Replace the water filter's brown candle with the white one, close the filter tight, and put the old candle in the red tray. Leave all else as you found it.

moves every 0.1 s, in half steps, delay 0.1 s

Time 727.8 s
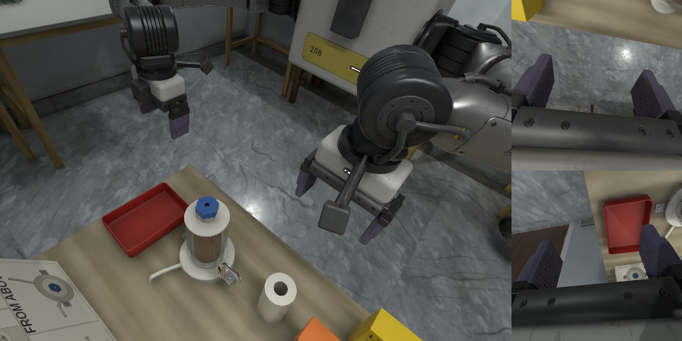C547 R464598368500600500574500433094e435563444 L538580306500600500426500567094e618546296

hold
R503488495 L519500506
R509470485 L548500516
R520468469500510500500 L566500519
R530480451500526500460 L566500519
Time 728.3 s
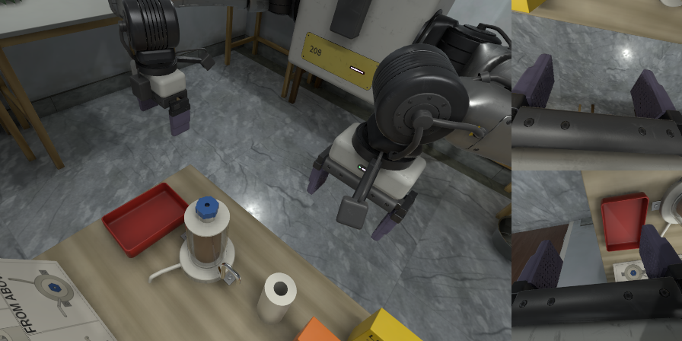C547 R466593365500600500572500431094e436560440 L546580309500600500426500567094e626546297

R539490434500540500500 L544500513
R546494421500548500500 L519500506
R549494416500550500500
R552494414500550500500
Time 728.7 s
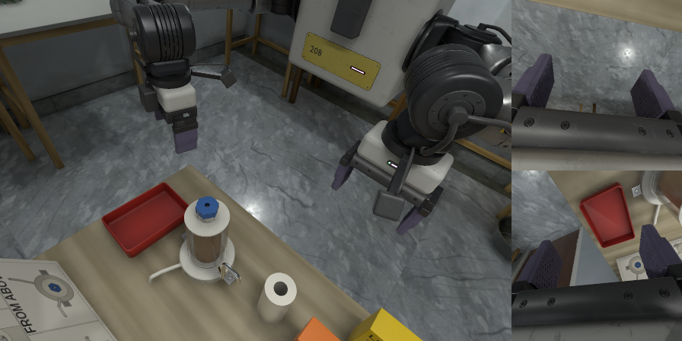C547 R477591347500600501541501409082e443560423 L552580311500600500426500567094e632547298

R551494416498552502500e551488416
R551496416498552502500e554484423
R549494416498552500500
R549494416498550500500
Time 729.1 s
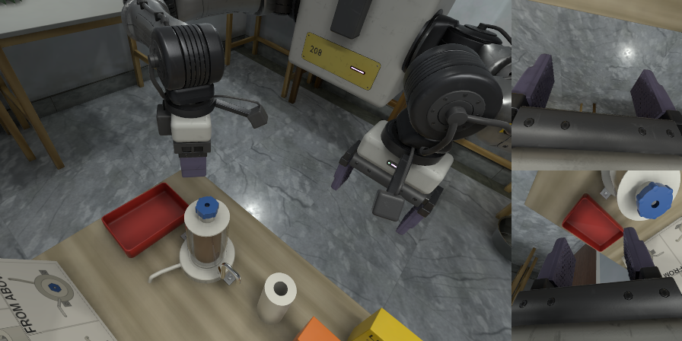C547 R487590331500600501508501400054e456557405 L552580311500600500426500567094e631547298

R545496427498544500500
R536498444500534500500
R519498465500522502500
R507498485
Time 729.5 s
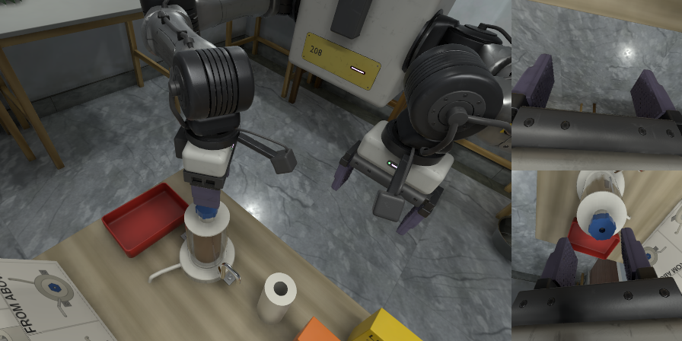C547 R494589318500600501481501402054e467556394 L552580311500600500426500567094e631547298

R500500498498502500500
hold
hold
R498506500500492500500
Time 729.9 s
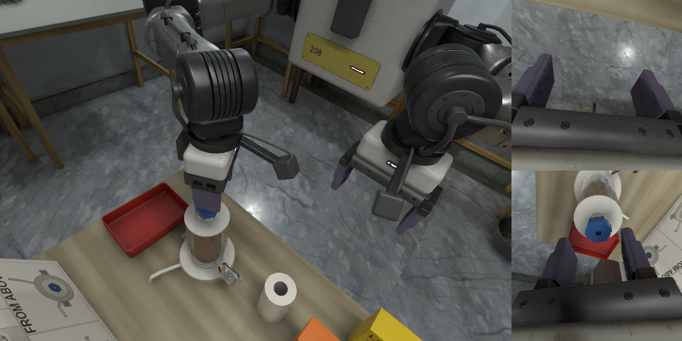C547 R494589318500600500481500402054e467556394 L552580311500600500426500567094e631547298

R492516500500478500500
R489524502500470500500
R489526504500470500500
R491524502500470500500
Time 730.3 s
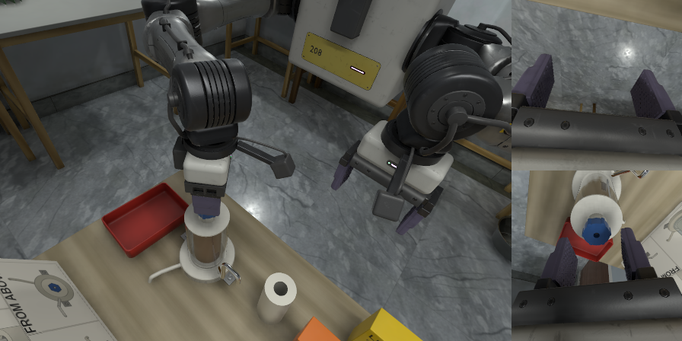C547 R493594318500600500499500400054e466558395 L552580311500600500426500567094e631547298

R493524503500468500500
R496526501500468500500
R498526500500470500460e497504504
R498526500500476500460e497504504
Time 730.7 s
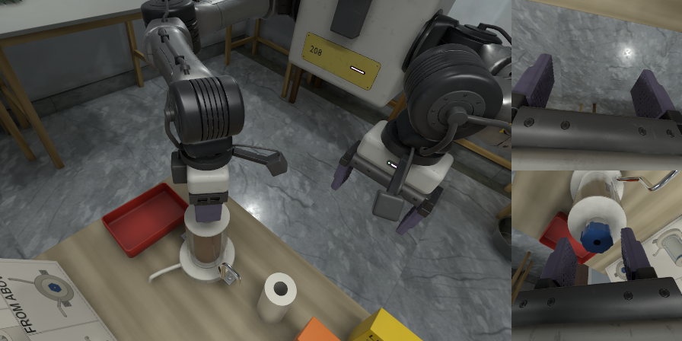C547 R492599319500600500523500403054e466561396 L552580311500600500426500567094e631547298

R498524500500486500460e500512502
R500518500
R502506500500500500460
R500502500500500500460
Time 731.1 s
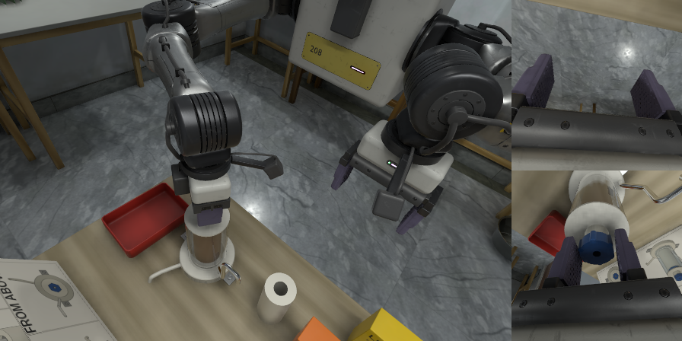C547 R492603319500600500529500404035e466562396 L552580311500600500426500567094e631547298

R500500500500500500464
hold
hold
R500500500500454500500
R500500500500410500500
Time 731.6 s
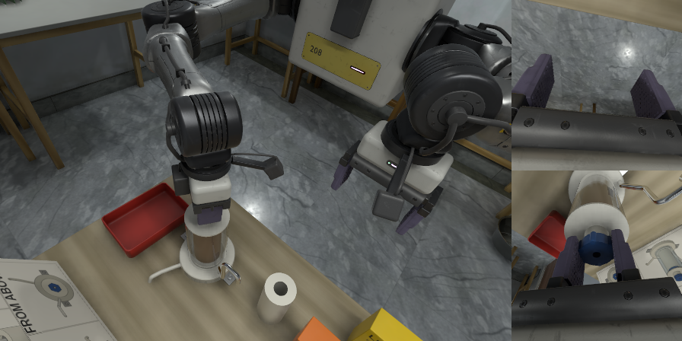C547 R492603319500600500533500405035e466562396 L552580311500600500426500567094e631547298

R500500500500392500500
R500500502500392500500e498490500
R500500502500392500500
R500500502500390500500
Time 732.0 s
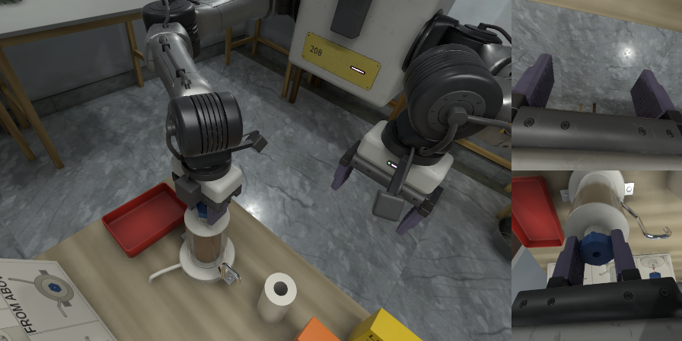C547 R492603319500600500591500458035e466561396 L552580310500600500426500567094e632547298

R500500502500390500500
R500500502500392500500e497494504
R500500502500392500500
R498500502500390500500
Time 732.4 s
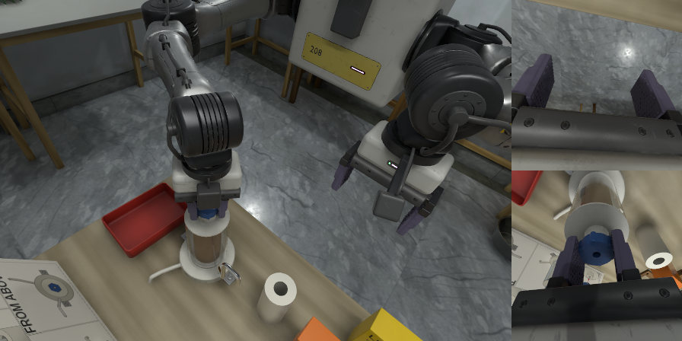C547 R492603319500600500593500537035e466560396 L552580311500600500426500567094e631547298

R498500502500390500500e498492502
R498500502500392500500
R498500502500392500500
R498500502500392500500
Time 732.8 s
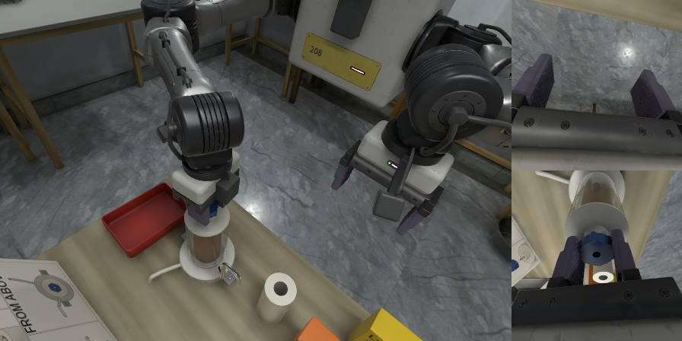C547 R492603319500600500526500597035e465560396 L552580311500600500426500567094e631547298

R498500502500392500500e498494502
R498500502500390500500
R498500500500390500500
R498500500500392500500
